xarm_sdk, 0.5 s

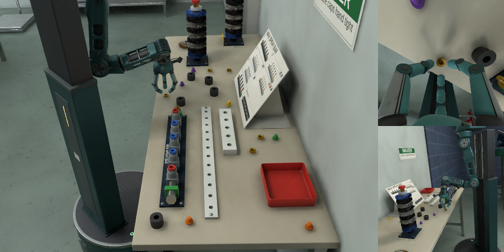R 288 -52 46, 0 0 -100, -59 -81 0, 33, tips 0 -25 153, 22 12 152, -21 12 152. Base. Camera -594 -1270 895, 52 63 -58, 75 -66 -3
arm.set_servo_cartesian([287.7, -51.9, 46.0, -179.8, -0.2, -36.0])
arm.set_gripper_position(191)
arm.move_thumb(0.0, -25.3, 152.7)
arm.move_index(21.5, 12.4, 152.3)
arm.move_middle(-21.3, 12.3, 152.1)
base.move(0.0, 0.0, 0.0)

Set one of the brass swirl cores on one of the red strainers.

arm.set_servo_cartesian([287.9, -51.9, 21.4, -179.7, -0.2, -36.0])
arm.set_gripper_position(195)
arm.move_thumb(0.0, -25.6, 152.8)
arm.move_index(21.7, 12.8, 152.4)
arm.move_middle(-21.5, 12.7, 152.2)
base.move(-0.2, 0.0, 0.0)
